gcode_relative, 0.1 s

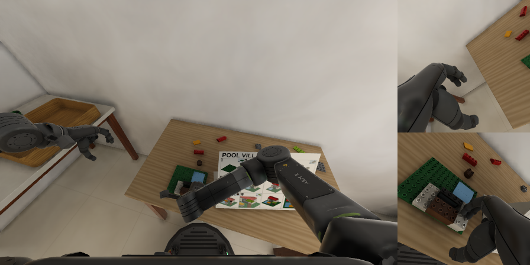R 267 22 65, -11 3 -99, 96 -27 -11, 68, tips 15 5 124, 24 88 125, 7 88 125, -10 40 66, -21 39 59. L 369 374 312, 0 -1 -100, -97 26 0, 68, tips 15 -5 124, 24 -89 126, 6 -88 126, -10 -40 66, -22 -39 59. Base. Head 0 47. Camera 69 2 725, 68 0 -73, 0 -100 0

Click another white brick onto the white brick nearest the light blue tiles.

T1 G91 G1 X1.4 Y-0.8 Z9.9 A-0.8 B-2.2 C0.1 S71.5
T2 G91 G1 X0.6 Y0.0 Z-0.2 A0.0 B0.0 C0.0 S68.5
